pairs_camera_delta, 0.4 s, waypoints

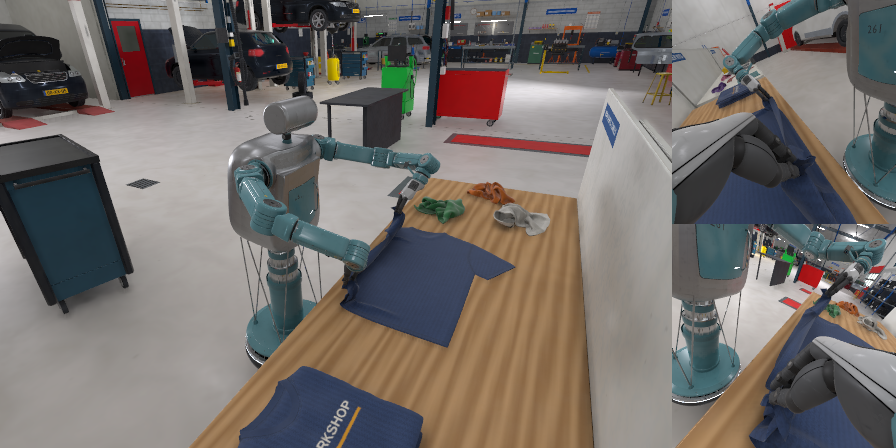R 39 185 1265, -28 77 57, 46 -41 78, 0, tips 14 34 125, 22 48 125, 3 51 126. L 260 -58 1550, -29 77 57, 47 -41 79, 0, tips 16 -36 125, 21 -50 126, 6 -50 125. Base. Camera 1623, -3 -89 -45

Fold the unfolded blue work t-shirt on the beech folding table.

R: position x=+9 y=+5 z=-2 rotation rx=+0.5 ry=-0.8 rz=+1.4 grip=-1 thumb thumb_x=+6 thumb_y=+41 thumb_z=-21 index index_x=-5 index_y=-25 index_z=-15 middle middle_x=+2 middle_y=-14 middle_z=-9 | L: position x=+20 y=+13 z=-4 rotation rx=+1.2 ry=-0.4 rz=+1.2 thumb thumb_x=+4 thumb_y=-39 thumb_z=-21 index index_x=-3 index_y=+27 index_z=-15 middle middle_x=-1 middle_y=+13 middle_z=-7 | base forward=+1 left=+0 turn_left=+0.0
